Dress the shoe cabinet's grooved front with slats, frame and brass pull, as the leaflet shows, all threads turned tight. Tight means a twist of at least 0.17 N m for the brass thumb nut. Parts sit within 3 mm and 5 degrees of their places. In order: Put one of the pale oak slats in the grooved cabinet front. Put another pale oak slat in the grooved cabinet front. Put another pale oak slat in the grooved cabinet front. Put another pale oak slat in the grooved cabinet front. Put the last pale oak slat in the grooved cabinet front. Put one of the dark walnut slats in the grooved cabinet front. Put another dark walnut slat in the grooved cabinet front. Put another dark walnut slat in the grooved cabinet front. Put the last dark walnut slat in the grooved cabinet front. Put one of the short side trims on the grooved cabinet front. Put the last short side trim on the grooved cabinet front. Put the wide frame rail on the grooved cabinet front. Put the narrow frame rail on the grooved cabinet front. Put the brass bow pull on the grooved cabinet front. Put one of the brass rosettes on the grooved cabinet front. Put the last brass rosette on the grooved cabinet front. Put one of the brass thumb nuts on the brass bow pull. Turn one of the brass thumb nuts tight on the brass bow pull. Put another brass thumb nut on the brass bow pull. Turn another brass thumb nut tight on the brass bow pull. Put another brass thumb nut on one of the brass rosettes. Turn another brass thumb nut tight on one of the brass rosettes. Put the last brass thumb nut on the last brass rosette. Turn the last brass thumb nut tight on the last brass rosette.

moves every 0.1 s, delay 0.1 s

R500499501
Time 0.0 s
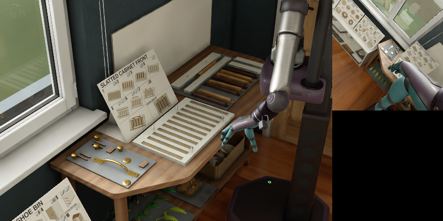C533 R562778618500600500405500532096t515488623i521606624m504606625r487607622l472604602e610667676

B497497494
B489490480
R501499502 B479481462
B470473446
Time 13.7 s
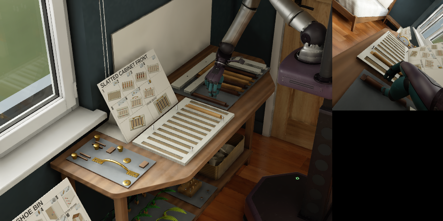C533 R559825793498600497445496417022t515528624i524565625m506565625r490541564l478540558e608694814

R538500556r500500502l501500501
R537500557
R537500556e514504510
R537500556l500499501e514506511
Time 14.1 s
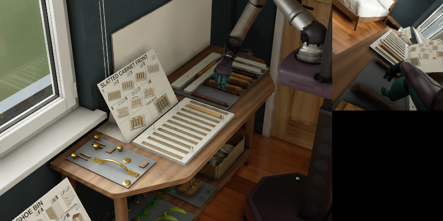C533 R571826812498600497446496416022t515528624i524565625m506565625r490541566l479540559e614695819

R537500555e515509512
R537500556e512511511
R536500555e509513510
R534501551
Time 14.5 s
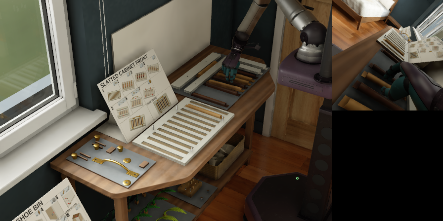C533 R585826833498600497446496416022t515528624i524565625m506565625r490541566l479539560e619698822

R526507539
R518513525
R509512512
hold
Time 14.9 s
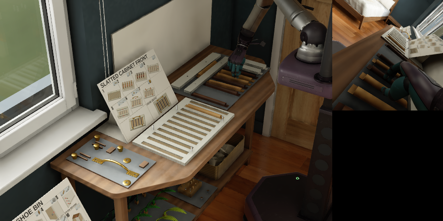C533 R590829842498600497446496416022t515528624i524565625m506565625r490541566l479539560e621704826

hold
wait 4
R500499498
hold
hold
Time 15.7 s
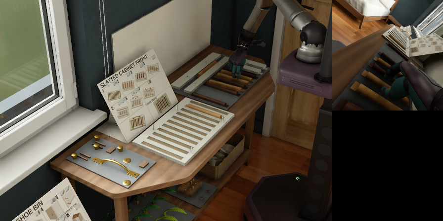C533 R590829842498600497446496416022t515528624i524565625m506565625r490541566l479539560e621704826

R500500499
hold
hold
R501504499500501500500
R502508498500502500500
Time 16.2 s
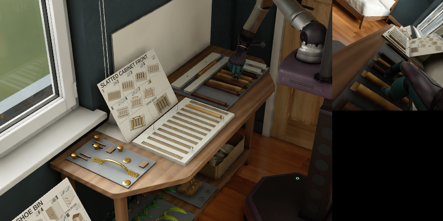C533 R590830841498600497446496416022t515528624i524565625m506565625r490541566l479539560e621704826

R502513498
R501514498t500497500i500503500m500503500
R498510495
R496505492
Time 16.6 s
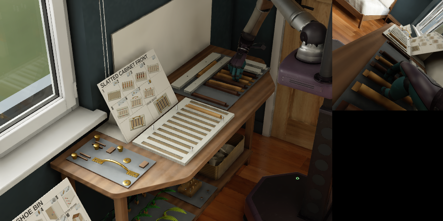C533 R590834841498600497444496417026t515526624i524568625m506566625r490541566l479539560e621708827

R496501492
hold
Rm500503501
hold
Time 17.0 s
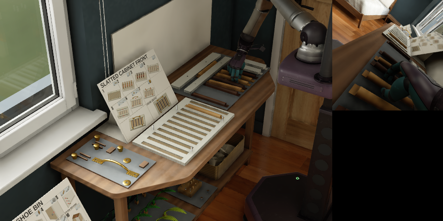C533 R589834839498600497444496417027t515525624i524568625m506567625r490541566l479539560e620707826

Rm500503501
hold
R501501500500501500500t500503500i500498500m500499500
R503501502500502500500t501508498i499496499m500497499r500500497l500501498
R504501503t501509498i499495499m500496499l501500497
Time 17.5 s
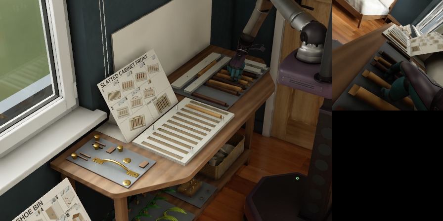C533 R589834840497600497444496417024t515528624i524567625m506566625r490541566l479539559e620708826

R503502502t500508498m500496499r500500497l501501497
Rr500500497l501501497
Ri500498500r500500497
Rr500500497l500500498
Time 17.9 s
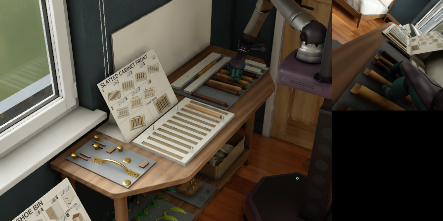C533 R590835840498600497443496418017t515533623i523564625m506564624r490541562l479540555e621708827

Ri500497499m500498499r500500497l500500498
R501498500t500504499i500497499m500497499l500500498
R501489499r500501497l500501498
R499478497l500501498
R493469486m500498500e500470490
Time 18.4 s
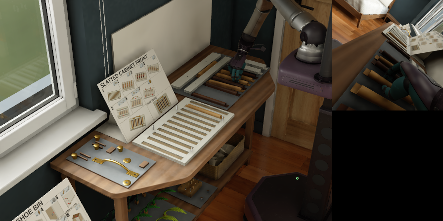C533 R590833840498600497443496418016t515533623i523564625m506564624r490541558l479541553e621706826

R485466473t501505499r499501498l500501499e496464485
R477475458t500503500m500499500l500501499e491468483
R472486448t500502500i500499500m500499500r500501499e485475482
R468495441t499497502i501499501m500498501r500498510l501497508e482483483
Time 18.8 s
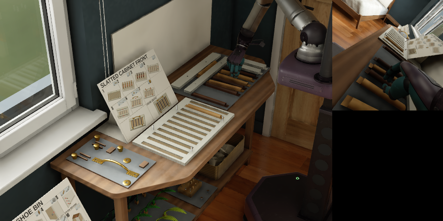C533 R585824831498600497443496418010t516537622i523561624m506562624r490542556l478542551e618695821

R467498440t499498502m500497501e480487483
R467498439t499499502i500498501m500497501e480490483
R467499440t500503500i500496500m500496500e480492483
R476499453500499500500t500505500i500496500m500495500e485496488
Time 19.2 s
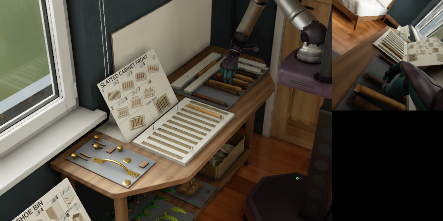C533 R574823811498600497443496418009t515535624i524560625m506559625r490540566l479539559e612691815

R486499473t500505500i500495500m500495500
Ri500496500m500495500
Rt500504500i500495500m500496500
Rt500501500i500498500m500499500
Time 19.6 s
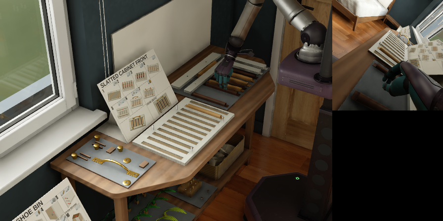C533 R569823802498600497444496418000t515541624i524554625m506552625r490540566l479539559e610690813

R501494501t500506498i499498499m500498499r500500499
R502485503t501510497i499496499m499496498r500500497l500500498
R506479512t501507497i499498499m500497498r500500498
R513479526t500498500i500504500m500504500l500500499
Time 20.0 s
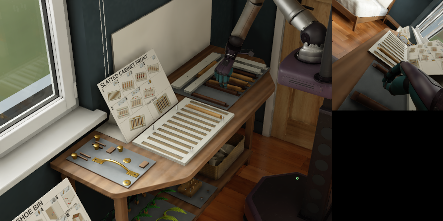C533 R569819803498600497444496418000t515544624i524552625m506552625r490540564l479539558e610687812

R519484541t500488500i501510501m500511500r500500502l500500501
R523491552t500485501i501512500m500512500e515503511
R524496557i500509500m500510500l500500502e515510515
R526499558e515515518
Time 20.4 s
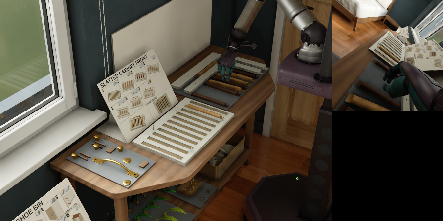C533 R574816816498600497443496418015t515532624i524562625m506562625r490540566l478539559e615687815

R526499558e513517517
R526500558i500501500e514519518
R525500558500499500500e513522518
R525502558e513526518
